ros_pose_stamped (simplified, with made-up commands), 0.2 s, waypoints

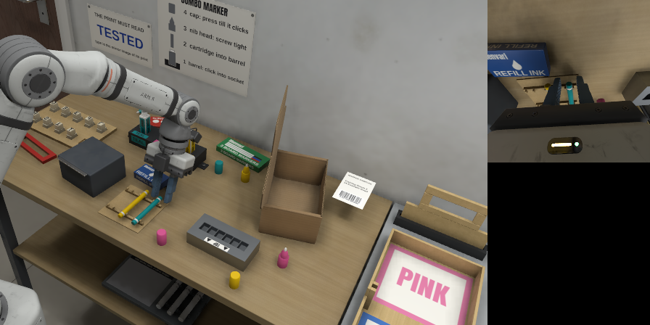R 451 -267 22, -35 9 -93, -25 -97 0, 28. Base. Camera -329 -614 819, 77 15 -63, 26 -96 9
pose: {position: {x: 0.4506, y: -0.2674, z: 0.0221}, orientation: {x: -0.976, y: 0.122, z: 0.181, w: 0.021}}
gripper: {position: 0.0280}
base: {forward: 0.0000, left: 0.0000, turn_left: 0.000}

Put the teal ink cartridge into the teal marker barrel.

pose: {position: {x: 0.4493, y: -0.2674, z: 0.0181}, orientation: {x: -0.976, y: 0.122, z: 0.181, w: 0.022}}
